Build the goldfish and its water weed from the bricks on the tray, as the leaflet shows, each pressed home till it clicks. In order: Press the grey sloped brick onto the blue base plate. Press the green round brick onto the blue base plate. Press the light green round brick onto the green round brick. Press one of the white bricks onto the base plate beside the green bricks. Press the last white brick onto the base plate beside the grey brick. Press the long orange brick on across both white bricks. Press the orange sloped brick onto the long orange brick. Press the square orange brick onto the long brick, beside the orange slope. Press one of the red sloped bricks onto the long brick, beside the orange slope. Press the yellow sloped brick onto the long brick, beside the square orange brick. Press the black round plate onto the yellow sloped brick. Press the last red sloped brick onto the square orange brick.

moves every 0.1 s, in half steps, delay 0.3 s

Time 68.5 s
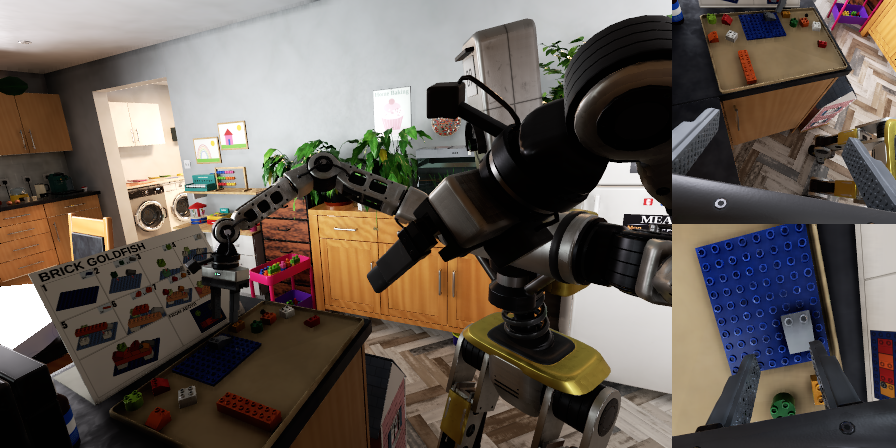C514 R420607444491598481410500544045e484526483 L515535333460568562582497557110e592544303

hold
hold
R500500502
R500498510498500500500
R499494522496502501500
R501492531496502501500e510506539
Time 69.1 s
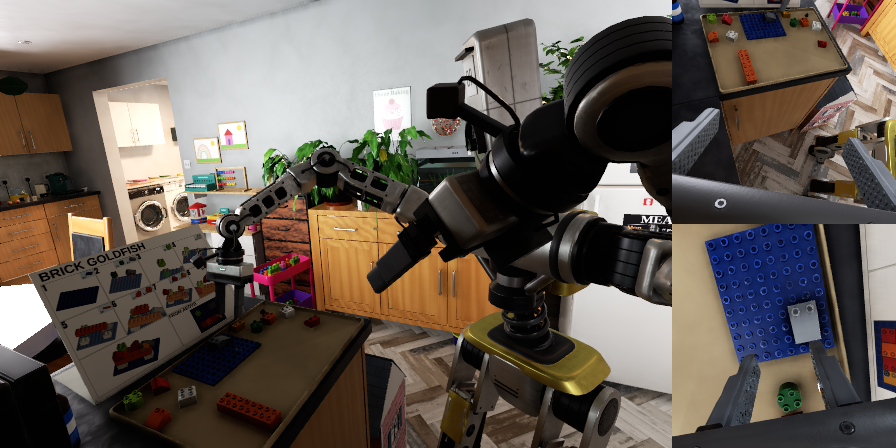C514 R421605445491598481410500544045e485524486 L514535333460568562582497557110e592544303

R502490539493502503500e513512552
R502490546489502504500e519514562
R508492549487502503500e524520569
R509494551487502503500e527530573
R512496548485502505500e529538574
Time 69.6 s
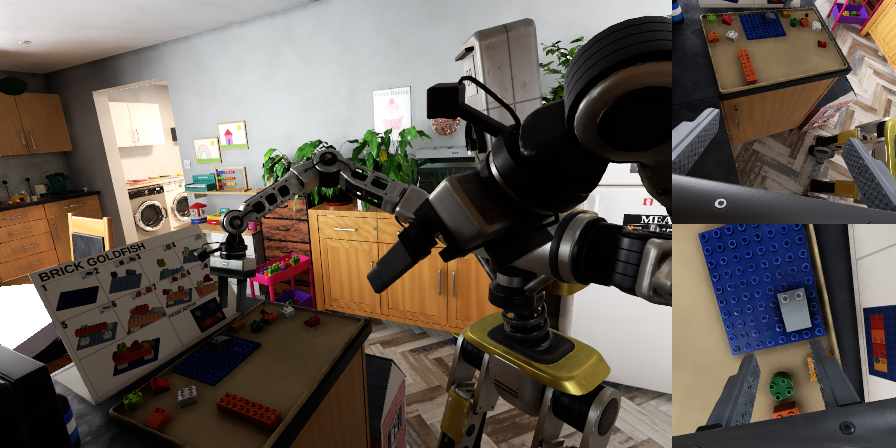C514 R421604451490597478411501545045e487525494 L514535333460567562582497557110e593544303

R515500542482500506500e535548575
R517504536482500506500e538558572
R518506529480498508500e537568565
R519508516478498507500e539574558
R517510506477498509500
